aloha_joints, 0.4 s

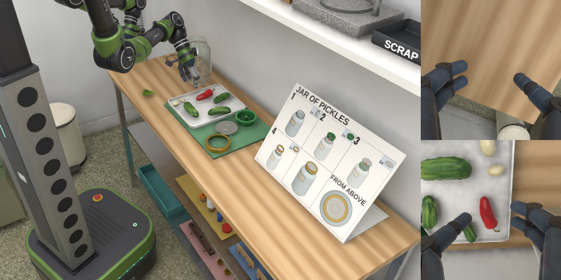R joints -13 5 86 -40 -105 -61, 494 -209 108, 14 -6 -99, 33 95 -1, 50, tips 0 -34 145, 12 33 146, -12 33 146. L joints 0 30 45 12 -113 -8, 559 165 78, 3 -27 -96, -100 3 -4, 60, tips 0 39 145, 12 -38 147, -12 -38 147. Torso joints 767. Base. Camera -541 -1151 934, 60 49 -63, 63 -78 -1
[0.005, 0.520, 0.788, 0.202, -1.976, -0.131, 0.48, 0.000, 0.039, 0.145, 0.012, -0.038, 0.147, -0.012, -0.038, 0.147, -0.226, 0.087, 1.505, -0.694, -1.832, -1.058, 0.40, 0.000, -0.034, 0.145, 0.012, 0.033, 0.146, -0.012, 0.033, 0.146, 0.767, 0.000, 0.000, 0.000]

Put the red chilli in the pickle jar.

[0.005, 0.517, 0.793, 0.202, -1.978, -0.131, 0.48, 0.000, 0.039, 0.145, 0.012, -0.038, 0.147, -0.012, -0.038, 0.147, -0.110, 0.280, 1.203, -0.687, -1.630, -1.336, 0.36, 0.000, -0.032, 0.146, 0.012, 0.031, 0.147, -0.012, 0.031, 0.147, 0.767, 0.000, 0.000, 0.000]
